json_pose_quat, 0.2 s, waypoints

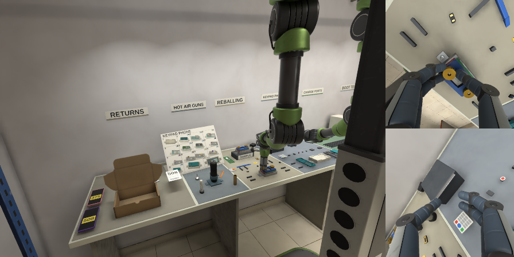R 532 -299 893, 75 -13 -65, -55 -67 -50, 32, tips 0 -25 145, 12 24 146, -12 24 146. L 382 35 833, 0 1 -100, 69 -72 0, 16, tips 0 18 145, 12 -15 146, -12 -15 146. Base. Camera -428 755 1411, 91 -30 -28, -32 -94 -7
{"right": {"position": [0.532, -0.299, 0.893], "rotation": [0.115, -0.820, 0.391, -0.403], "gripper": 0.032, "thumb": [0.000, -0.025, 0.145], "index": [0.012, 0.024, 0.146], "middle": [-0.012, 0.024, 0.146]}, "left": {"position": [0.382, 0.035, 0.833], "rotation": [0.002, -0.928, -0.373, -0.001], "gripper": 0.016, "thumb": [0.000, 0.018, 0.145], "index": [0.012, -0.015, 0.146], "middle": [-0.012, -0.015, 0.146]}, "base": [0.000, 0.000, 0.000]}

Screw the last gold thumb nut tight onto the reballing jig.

{"right": {"position": [0.532, -0.298, 0.894], "thumb": [0.000, -0.025, 0.146]}, "left": {"position": [0.381, 0.035, 0.833], "rotation": [0.003, -0.973, -0.233, -0.001], "gripper": 0.002, "thumb": [0.000, 0.012, 0.143], "index": [0.012, -0.010, 0.144], "middle": [-0.012, -0.010, 0.145]}}
